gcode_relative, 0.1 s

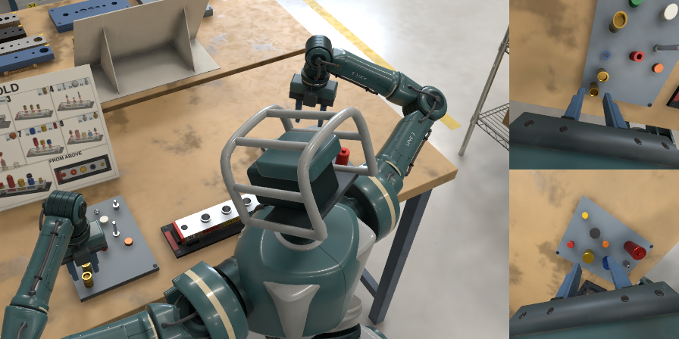R 341 -341 146, 0 0 -100, -83 -55 0, 48. L 340 320 69, 1 0 -100, -19 -98 0, 34. Base. Camera -429 535 1138, 52 -47 -72, -64 -76 3

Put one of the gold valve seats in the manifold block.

T2 G91 G1 X0.2 Y-0.4 Z-2.6
